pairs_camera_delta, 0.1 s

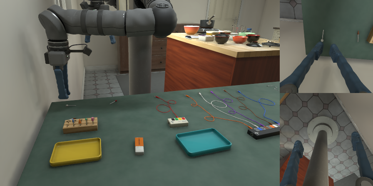R -195 -257 933, -1 92 39, -96 -11 25, 124. L -278 2 700, -5 92 40, 15 40 -90, 17. Camera 336, 1 -92 -39

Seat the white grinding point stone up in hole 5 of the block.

R: position x=+0 y=+0 z=+0 rotation rx=-0.1 ry=+0.0 rz=-0.1 | L: position x=-8 y=+15 z=+22 rotation rx=-0.8 ry=-0.9 rz=-3.3
